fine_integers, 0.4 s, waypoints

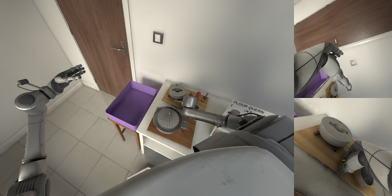R 493 -530 13, 0 0 -100, 67 -74 0, 0, tips 18 43 122, 19 62 123, 7 47 72, -11 45 64. L 676 95 445, 0 -99 17, -96 5 29, 104, tips 9 10 133, 25 -112 135, 7 -113 135, -11 -113 131. Camera 124 -32 815, 56 -25 -79, -41 -91 0
49342,-53045,1268,-29294,-11324,5,0,1833,4255,12229,1900,6215,12338,693,4719,7153,-1108,4488,6443,67589,9492,44495,11887,-8852,10468,10370,877,988,13310,2492,-11248,13484,653,-11252,13532,-1134,-11321,13129

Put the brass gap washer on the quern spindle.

49924,-53392,1386,-29304,-11323,-1,1143,1616,3050,12232,1780,7330,12342,693,4719,7652,-1108,4388,6843,67560,9510,44511,11885,-8854,10470,10370,877,987,13311,2493,-11248,13484,653,-11251,13532,-1134,-11321,13129
